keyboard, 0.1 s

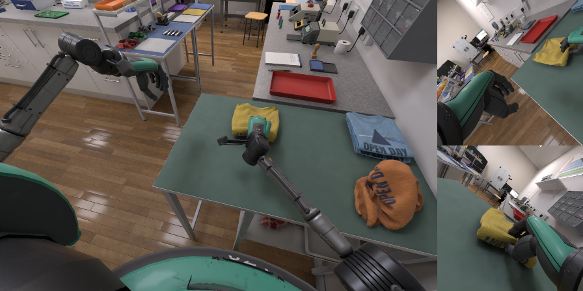R 131 504 476, 12 87 48, 20 -50 84, 5, tips 16 42 120, 21 61 124, 4 63 124, -13 61 122, -28 63 110. L -191 327 481, 10 98 14, -55 18 -81, 27, tips 15 -26 125, 21 -67 125, 4 -68 125, -13 -68 121, -28 -70 109. Base. Head 15 50. Camera 1430, 0 78 63, 100 1 0

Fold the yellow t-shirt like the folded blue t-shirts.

R> a1 s1 x5 thumb 1 6 -2 index -1 -3 -2 middle 0 -2 -1 ring 0 -1 0
